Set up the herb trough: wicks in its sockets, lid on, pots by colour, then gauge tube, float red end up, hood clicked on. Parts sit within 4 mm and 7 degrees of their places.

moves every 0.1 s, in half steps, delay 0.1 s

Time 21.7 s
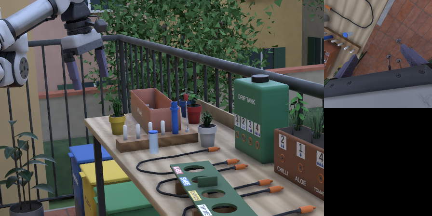C512 R452552595516599504452511413110e380534539

hold
B496503500
B485511500
B472521500
B464527500
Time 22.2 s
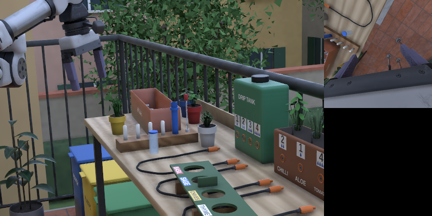C512 R449553596515599504452511413110e378534540

B465526500
B475518500
hold
hold
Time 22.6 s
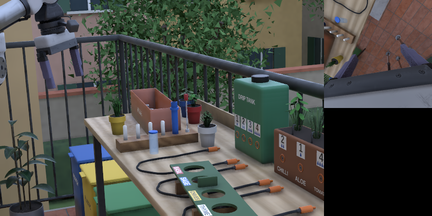C512 R433552602516599504452511413110e363534546

hold
hold
hold
hold
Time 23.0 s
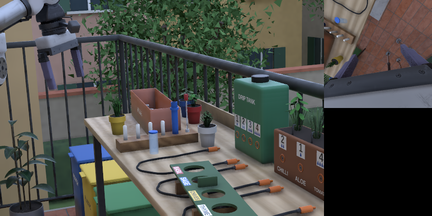C512 R434552601516599504452511413110e363534546

hold
R525518531495496495485e509462504
R548534562491492487469e539444508
R562548580488490484500
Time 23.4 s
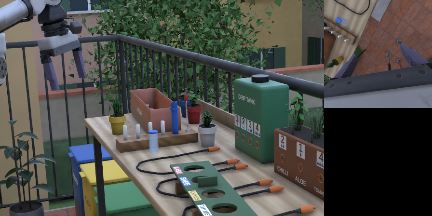C512 R437555605518598502454510412110e363532547

R564554579488488484460
R564560579488488484460
R562562580488488482460
R560564580488488482500
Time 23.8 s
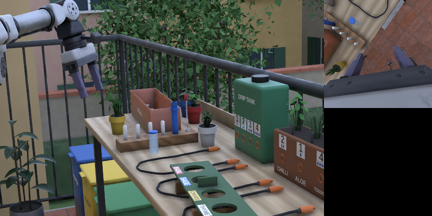C512 R450566620528596495461506408069e380523549

R560566578490488483474
R560568578490488483500
R557572575489490485492
R547574564489490487500
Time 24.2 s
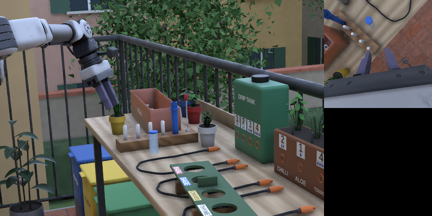C512 R462579636539591490469503405029e403519556

R535572548492492490500
R520548526496496493500
R508520510
hold
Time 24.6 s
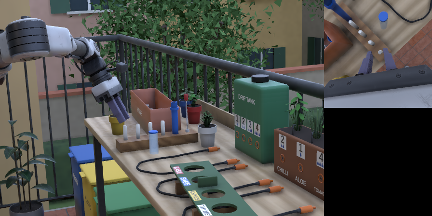C512 R469591644545588487473499404028e420521565

hold
R500512494
R501524490502500501500
R503536490
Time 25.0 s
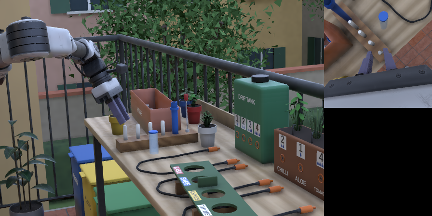C512 R469592643545588487473500404028e420521565

R505538495
R504528499
hold
hold
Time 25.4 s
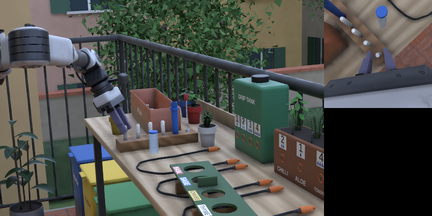C512 R470598642545588488473500404028e421525564

R498500499500500500481
hold
hold
hold
hold
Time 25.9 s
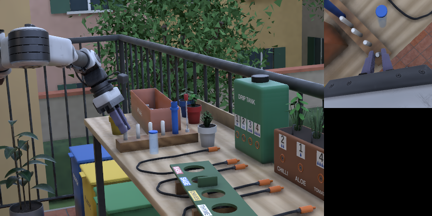C512 R469598642545588488473500404012e420526564

hold
R500500500500500500497
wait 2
R502472501
R501444502
R503430521500494500500
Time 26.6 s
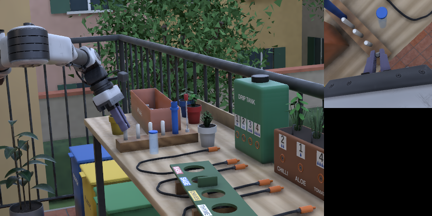C512 R469595642545588488473500404011e420525564

R503438544500488500500
R507450576500482500500
R509460600500478500500
R512464613500476500500
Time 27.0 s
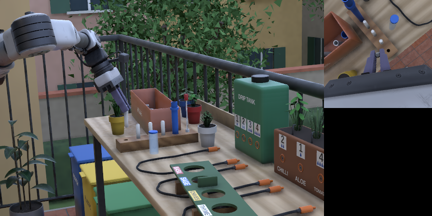C512 R470583653546588492482500402011e423519568

R510466612500474500500
R510466614501470498500
R509466616501468498500
R510466620500466500500
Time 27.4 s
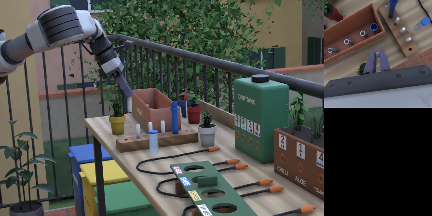C512 R472576676547588501501500400011e437515584

R510468620500464500500
R511468618500464500500
R508472614502466501500
R509478610502468501500
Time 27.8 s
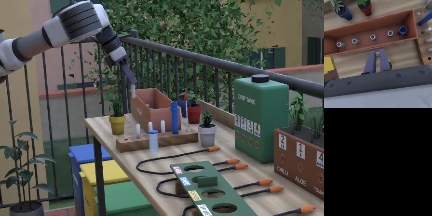C512 R474569700545588512525500403011e446514601

R508488605501472498500
R507498601501476498500
R506506597500478500500
R508512595502480501500
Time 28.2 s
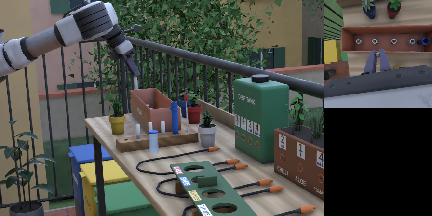C512 R476567721542588520543500410011e452514617

R508516597502480501500
R506520597502482499500
R506522588501484498500
R504514555
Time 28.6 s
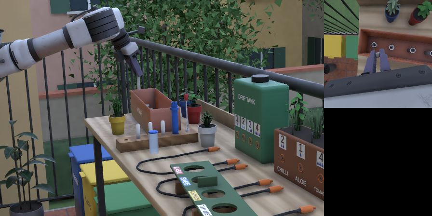C512 R477571741539588526555500416011e456518633

R503506521500496500500
hold
hold
hold
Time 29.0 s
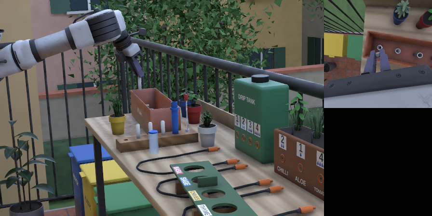C512 R478572745538588527557500418011e456520639

R512526509
R523550516
R524560519
R519550513
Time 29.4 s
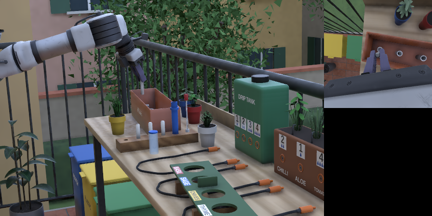C512 R481578748538588527557500418011e457523641

R510540509
R505536505
R501536502
R500534500
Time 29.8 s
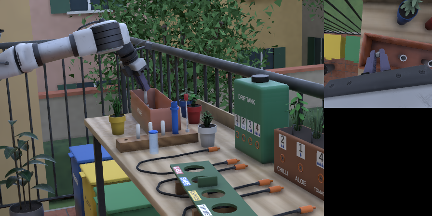C512 R483586749538588527557500418011e458528643

R500536500
R500540500
R500542500
R498538499
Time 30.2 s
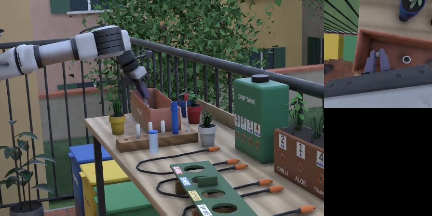C512 R483594749539588527557500418011e458532644

R498524499
hold
hold
R502502501500500500500
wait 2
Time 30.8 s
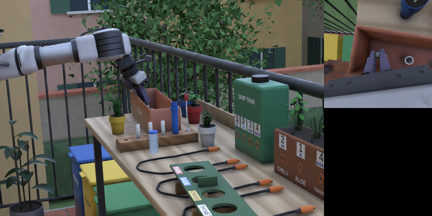C512 R483597749539588527557500418011e459534644

R500502500
R500500500
hold
hold
hold
R500500500500500500513
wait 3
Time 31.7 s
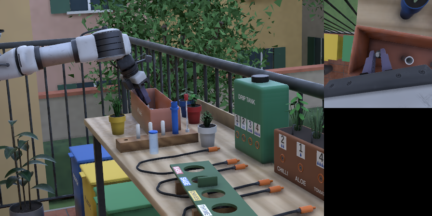C512 R483597749539588527557500418022e459534644

hold
R500478500499500502500
R502442499
R503422490500502500500
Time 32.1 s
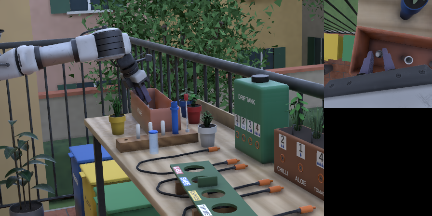C512 R483595749539588527557500418024e459533644

R500426475500506500500
R498446446500510500500
R495466416500516500500
R493480393500520500500
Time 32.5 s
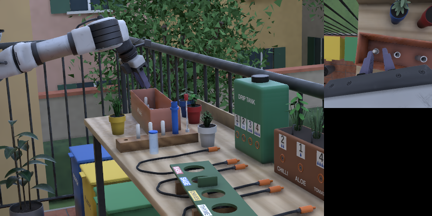C512 R483581742540588525553500415024e457526639

R493486384500522500503
R493490384499522502500
R492492386499522502500
R492492388500522500500
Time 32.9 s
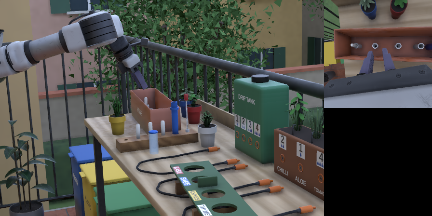C512 R481579719543588520540501408026e455521620

R494492389498522499500
R493492391498520499500
R493492391499520502500
R493494393499520502500
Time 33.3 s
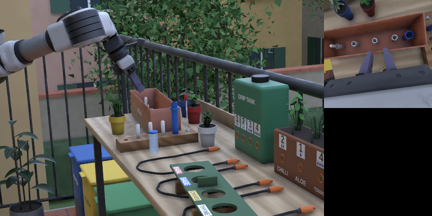C512 R479577697546588513526500404027e448518602

R494498397500520500500
R494504405500516500500
R494512412500514500500
R493516414499514502500
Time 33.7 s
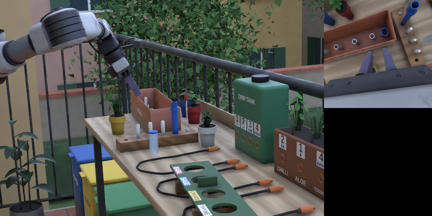C512 R478577677547588507514501401027e438517585

R493520416498512499500
R493524416498512499500
R493528416500512500500
R494530418499510502500
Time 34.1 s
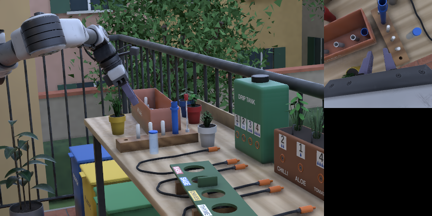C512 R476582659547588503505500400027e428519572

R494530420500510500500
R495522441
R497512470500504500500
hold
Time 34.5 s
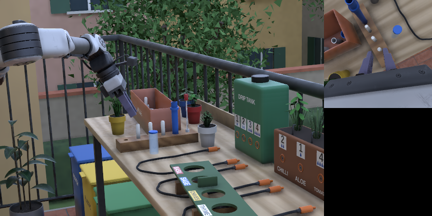C512 R475587645547588500500501400027e416523562

hold
hold
R511524499
R521550499
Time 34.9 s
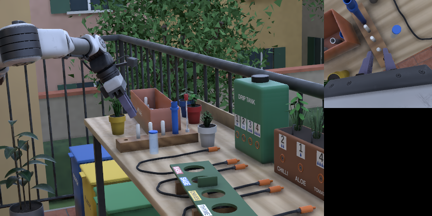C512 R475587645547588500499500400027e416523562

R520560501
R512550501
R504528501
hold
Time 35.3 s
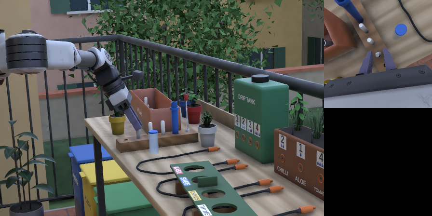C512 R479598645547588500499500400027e419529562

hold
R500500500500500500482
hold
hold
hold
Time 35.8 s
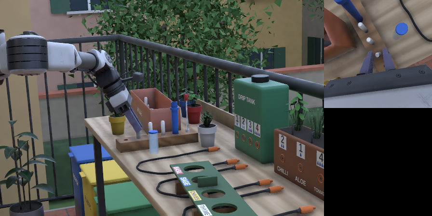C512 R479598645547588500499500400017e420530562

hold
hold
R500474500
R502448501
R501430511500498500500
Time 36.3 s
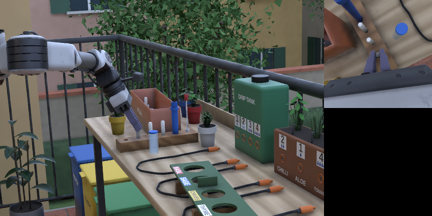C512 R479597645547588500499500400011e419529562

R502432525500496500500
R503434552500490500500e526458534
R503438575500486500500
R503442592498484499500
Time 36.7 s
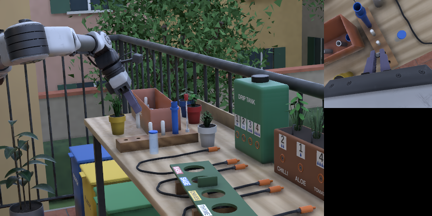C512 R479583650547588502503501400011e420522565

R502448596500482500500
R503454600500480500500
R504460602500478500500
R505468609500476500500e563506574
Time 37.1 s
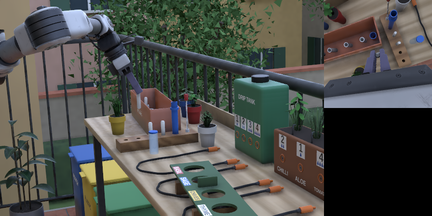C512 R480572670546588507515500401011e431515578

R505474609500476500500e567528577
R503482606500476500500e560526578
R503490602500478500500
R502496596500482500500
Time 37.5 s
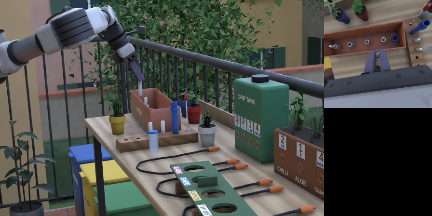C512 R481567691544589514531500405011e444518593

R501504591502484501500
R502510589502484499500
R502516589501486498500
R502520589500486500500
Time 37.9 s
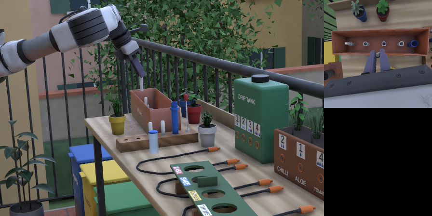C512 R481567710542588520542500409011e451518608

R501520583500488500500
R502514554
hold
hold
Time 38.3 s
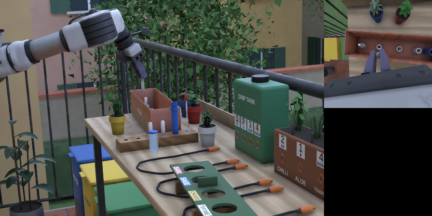C512 R481570726541588523549500413011e455520622

hold
hold
R513528507
R523554514
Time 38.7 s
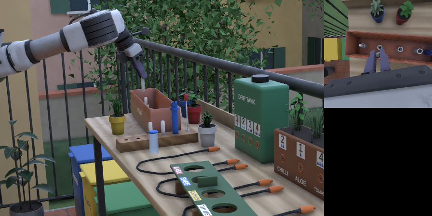C512 R482570726541588523549500413011e455520622

R527566515500498500500
R522556512
R513544505
R507538504
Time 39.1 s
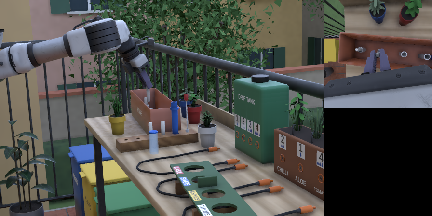C512 R486581729541588523550500413011e457526625

R503534503
R501536502
R500538500
R498540499
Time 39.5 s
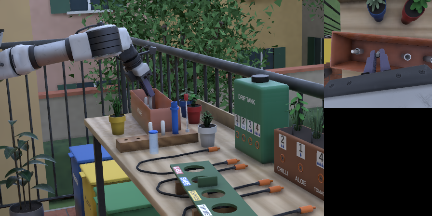C512 R487589729541588523550500413011e458530626

R500540500
R499538502
R500526500
hold
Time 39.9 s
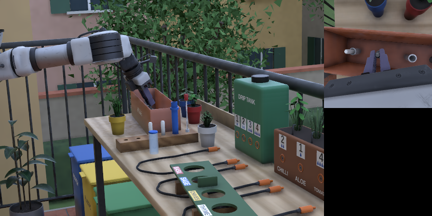C512 R488597730541588523550500413011e459534626

hold
hold
hold
R500500500500500500500
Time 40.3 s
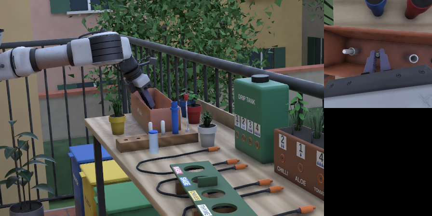C512 R487597730541588524550500413011e459535626

hold
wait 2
R500500500500500500513
hold
hold
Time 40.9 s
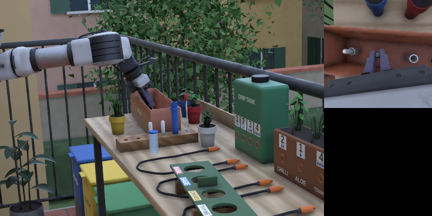C512 R487597730542588524550500413012e459535626

hold
R501488498499500502500
R501454496499502502500
R502426484
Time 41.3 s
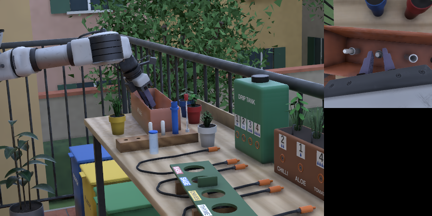C512 R487596729541588523550500413024e459534626

R499420454501506498500
R498434427501510498500
R498448411501514498500
R500462405501514498500
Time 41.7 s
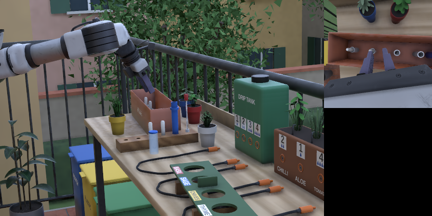C512 R487581719543588522545500411024e456527618

R497476398501516498500
R499488392501516498503
R498496390501518496500
R498504388501518496500
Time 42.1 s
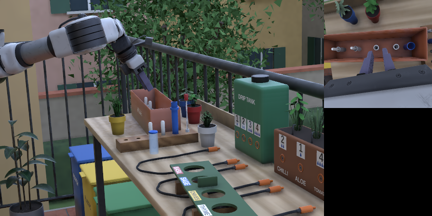C512 R487577698547587518535500406024e450523601

R498508388501518496500
R498510388501518498500
R498512390501518498500
R498514390501518498500
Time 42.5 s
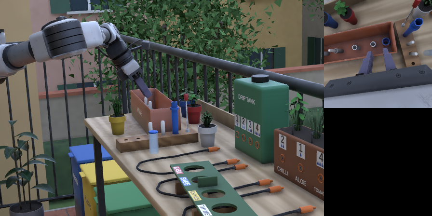C512 R486579676551585512523500403027e439523582

R498516390501518496500
R498522396501516496500
R498536413501514498500
R498538437501510498500
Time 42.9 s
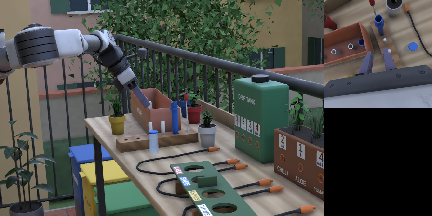C512 R485583654554584507512501401027e424526567

R500526469
hold
R500500500
hold
R500502500
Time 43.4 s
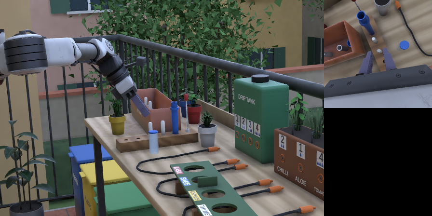C512 R485587648554584505509501400027e419529562

R508520500
R518544503
R520556503
R514552502500502500500
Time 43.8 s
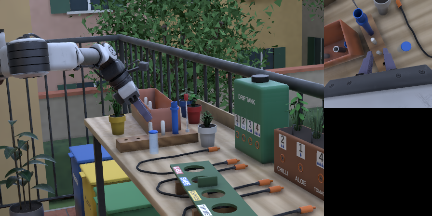C512 R487592648554584505509500400027e420531562

R506532500
Re505498505
hold
R500500500500498500482
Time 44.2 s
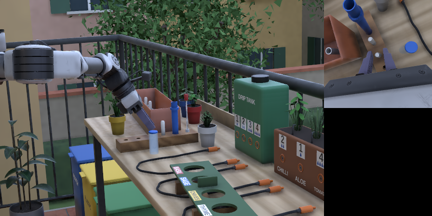C512 R489598648555584505508500400027e422535563

hold
R500500500500500500500
hold
hold
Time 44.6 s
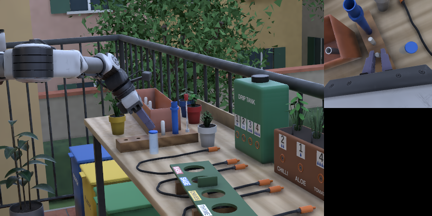C512 R489598648554584505508500400012e422535563

hold
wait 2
R500472500
R501442498
R501418498
